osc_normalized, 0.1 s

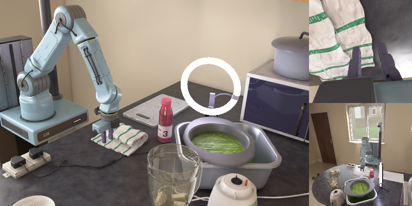R 502 45 43, -1 0 -100, 1 -100 0, 28. Camera 1325 -762 716, -54 73 -41, 80 61 3

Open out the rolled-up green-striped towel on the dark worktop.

[0.001, -0.003, -0.044, 0.000, 0.000, 0.000, 0.22]
